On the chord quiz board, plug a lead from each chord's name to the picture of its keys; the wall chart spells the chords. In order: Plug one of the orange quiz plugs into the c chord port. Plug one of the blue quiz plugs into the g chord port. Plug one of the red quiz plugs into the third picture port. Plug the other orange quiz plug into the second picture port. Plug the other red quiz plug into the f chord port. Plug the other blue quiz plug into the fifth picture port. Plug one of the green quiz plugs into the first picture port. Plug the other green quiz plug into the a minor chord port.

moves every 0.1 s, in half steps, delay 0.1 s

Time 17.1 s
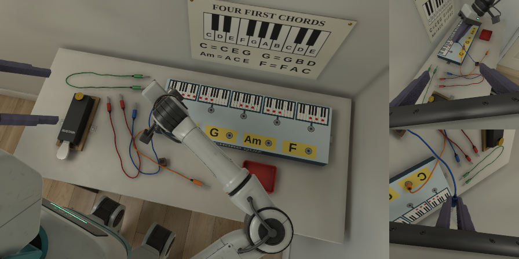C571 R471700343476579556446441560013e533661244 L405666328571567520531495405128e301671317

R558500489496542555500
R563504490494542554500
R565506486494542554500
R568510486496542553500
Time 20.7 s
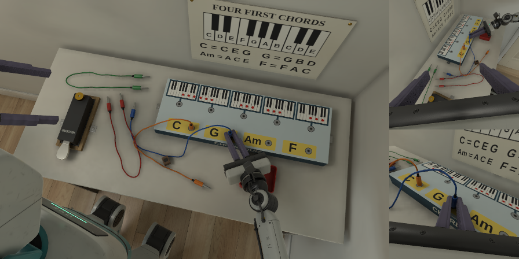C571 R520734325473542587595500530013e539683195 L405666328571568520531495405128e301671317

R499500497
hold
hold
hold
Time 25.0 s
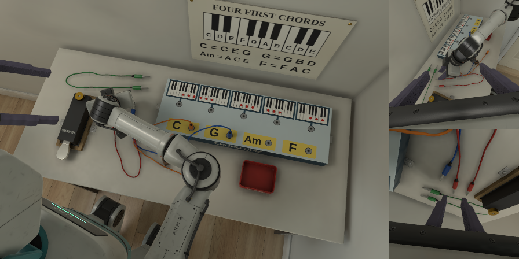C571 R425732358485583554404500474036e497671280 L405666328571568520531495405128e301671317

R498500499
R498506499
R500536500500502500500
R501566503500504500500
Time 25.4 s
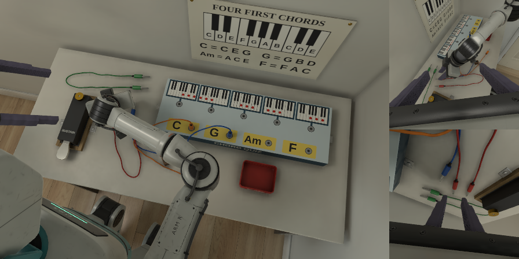C571 R425735358486583554403500474036e496672280 L405666328571568520531495405128e301671317

R499564504
R499548502
R500530500
R501516498
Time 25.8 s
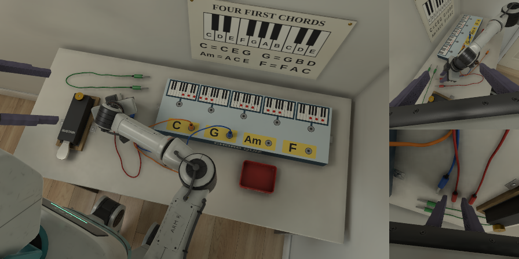C571 R425746359486583554403500475036e495678280 L405666328571568520531495405128e301671317

R500506500
hold
R500502500500500500464
hold
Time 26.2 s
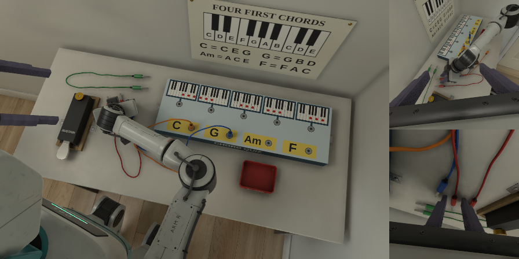C571 R425747359486583554403500475036e495678280 L405666328571568520531495405128e301671317

hold
hold
hold
hold
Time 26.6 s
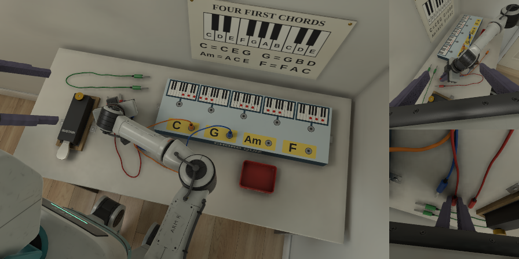C571 R424747358486583554403500475013e495679280 L405666328571568520531495405128e301671317

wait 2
R498470484
R501436467
R514408459499502502500
R529400457495506507500
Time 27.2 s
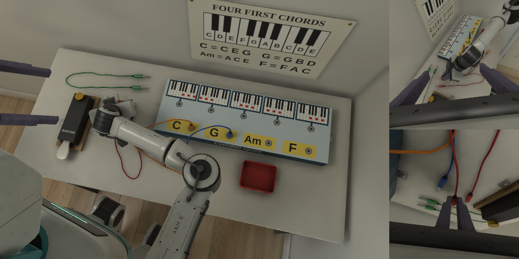C571 R425734352486583554403499476013e500672278 L405666328571567520531495405128e301671317

R554410464488520518500
R574426473479536531500
R580444482475544541500
R581460487474548542500
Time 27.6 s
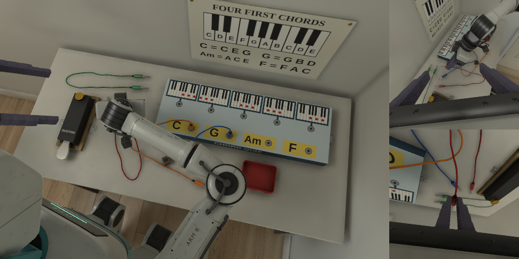C571 R440717346480586547403477500013e513666269 L405666328571567520531495405128e301671317

R586470491474548542500
R592472490474548542500
R598478492474548542500
R604482493474548542500
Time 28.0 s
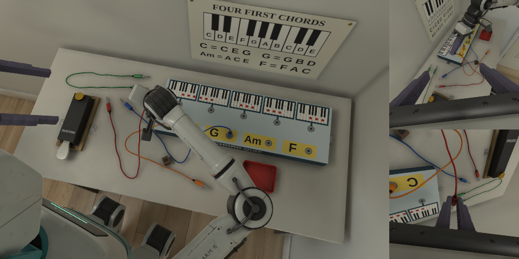C571 R460711344467586540423451542013e525669257 L405666328571567520531495405128e301671317

R605484494474548542500
R607488496474548542500
R607492496475548541500
R609494497475548541500
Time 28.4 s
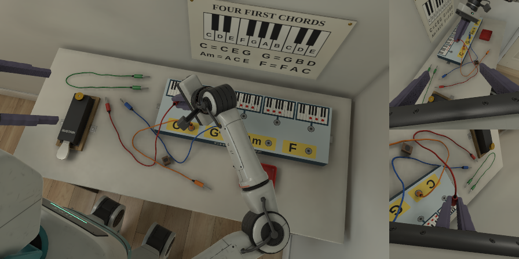C571 R484708343453580537464444574013e532673246 L405666328571567520531495405128e301671317

R606496497476548542500
R600500498476548542500
R593504498475548541500
R586506498475548541500
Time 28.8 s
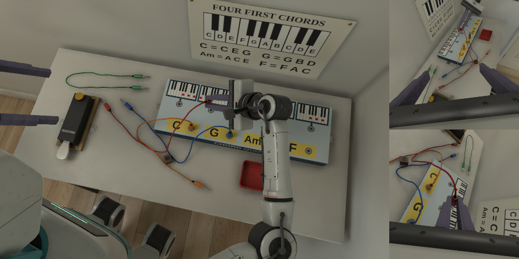C571 R507708342443570542512456589013e535676241 L405666328571567520531495405128e301671317

R579510498474548542500
R573512499474548542500
R569520501475548541500
R565530501477544537500
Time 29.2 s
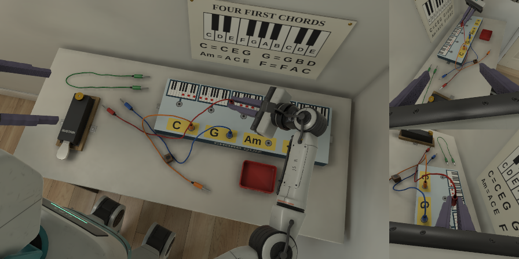C571 R524711342439560551555486582013e535679239 L405666328571567520531495405128e301671317

R553550500485530526500
R537564499491516513500
R517544500
R504514501
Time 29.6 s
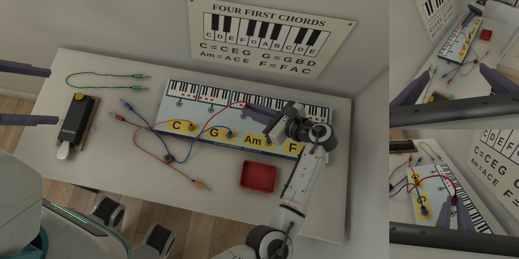C571 R533722341439556556568501573013e534684240 L405666328571568520531495405128e301671317

hold
R500500500
R500502500
R500512500
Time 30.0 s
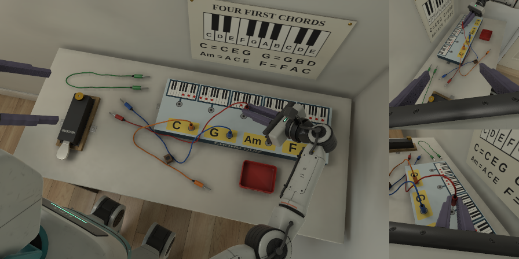C571 R533722342439556556568500574013e534684240 L405666328571568520531495405128e301671317

R500526500502500501500
R499530502
R499530502
R500534500498500499500
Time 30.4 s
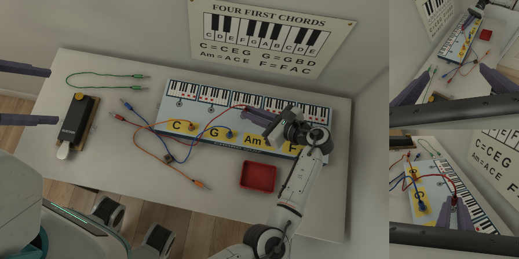C571 R533728342439555556568500574013e533686241 L405666328571568520531495405128e301671317

R500538500498500496500
R500542500496500495500
R500544500496500495500
R501552498493500495500
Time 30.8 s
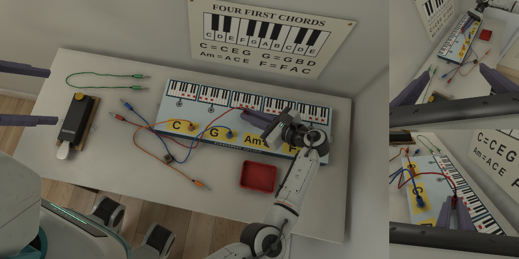C571 R533733342439556557568499574013e532688242 L405666328571567520531495405128e301671317

R501554498
R501546498
R501542498
R500528500493502495500
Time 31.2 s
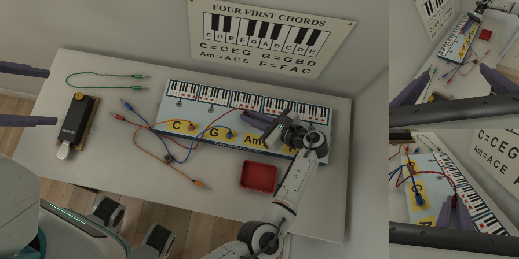C571 R533734342439555557567499574013e531689243 L405666327571567520531495405128e301671317

R500514500497502498500
R500504500
R500498500497500501500
R500500500
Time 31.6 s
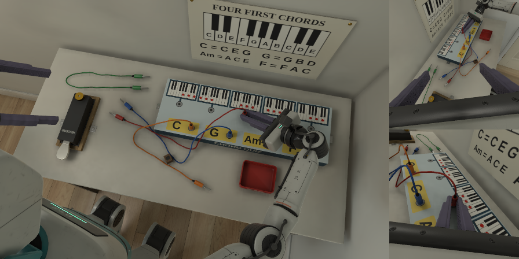C571 R533734342439555557568500574013e532689242 L405666328571568520531495405128e301671317

R500506500
hold
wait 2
R500506500498500499522
hold
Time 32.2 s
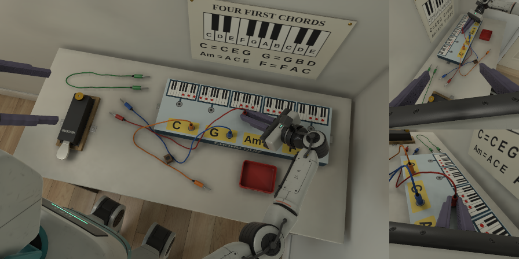C571 R533734342439555557568500573013e531689242 L405666328571567520531495405128e301671317

hold
hold
hold
hold
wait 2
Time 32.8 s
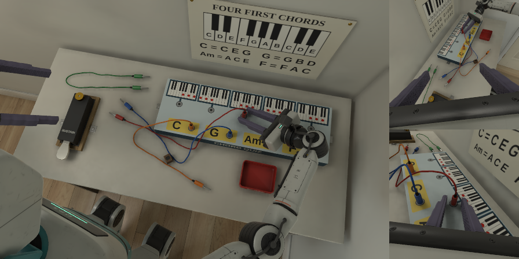C571 R533735342439556556568500574035e531689242 L405666328571568520531495405128e301671317

hold
hold
R527474475 L537506491475492495460
R551448450 L575510483449482490460
R562430438 L592516485441476491460
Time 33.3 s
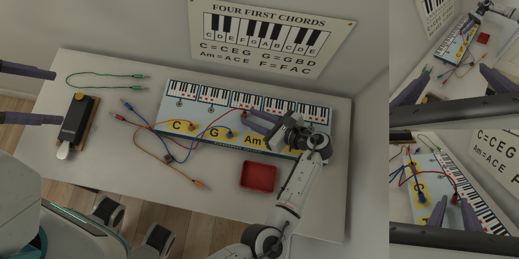C571 R538729336439556557568500573035e534686239 L413667326573568511537476410128e309672324

R555418433499500497500 L596522488440474496500
R544412436496506488500 L599524483441472498460
R533416438491514477500e532450403 L605524474442470504460
R522422440486518467500e523444399 L606528466443470509460
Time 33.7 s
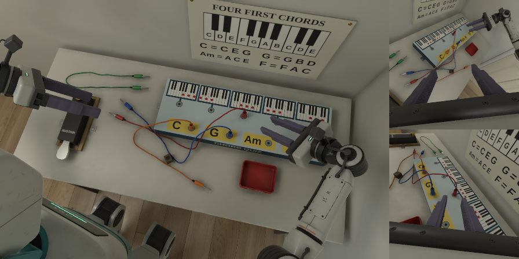C571 R549710322448563558572495569035e540677222 L436673322572569495553440440085e330673336

R511426442483522462500 L605534460444470511460
R498428438482526456500 L601540455448468513473
R488432432481528450500 L597544450453468516500
R481444429478530447500 L595550446456468518500
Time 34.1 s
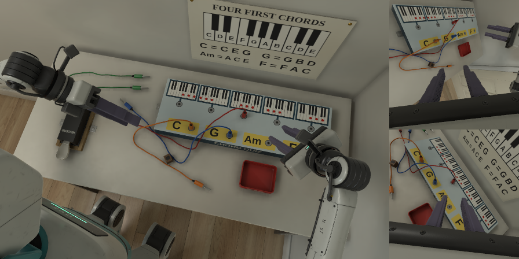C571 R549694308486583554580477556035e542666203 L458682312566573482570431482035e353673340

R477458431477530445500 L592554444458466520500
R475472437476530450500 L587558443459462521500
R475482444480526458500 L583562443461460522500
R484492467488514475500 L578568446461456525500
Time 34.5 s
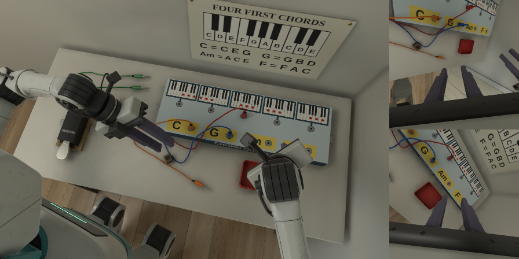C571 R544687293530587539578454542035e541662202 L478695299559577476581446523036e374675338

R493500488494504491500 L573568450463452526500
L560566458466448525500
L544562467471448524500
L526550479477454523500
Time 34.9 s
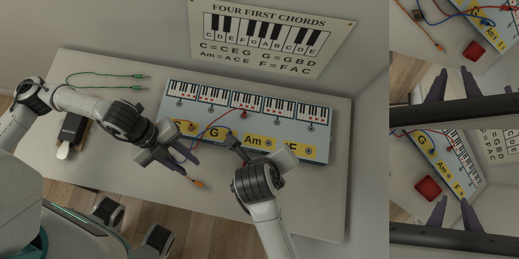C571 R543687292535586537577451542035e541661203 L492711289551583477570476567036e390678332

L511538488484462520500
L501532491489470517500
L500532493492478516500
L502534494493480514500e531570465
